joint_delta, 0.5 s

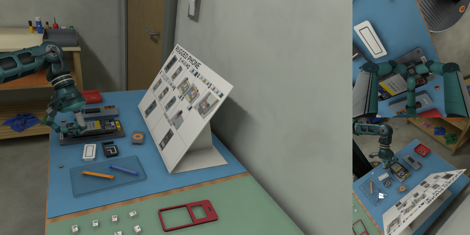R joints -14 6 88 -40 -95 -91, 421 10 27, 0 0 -100, -19 98 0, 22, tips 0 -20 136, 17 10 136, -17 10 137. Torso joints 775. Base. Camera 192 -693 498, 61 62 -49, 75 -66 9

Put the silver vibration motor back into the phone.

R506495528498479490496t500502499i499500499m501500499 B500500500
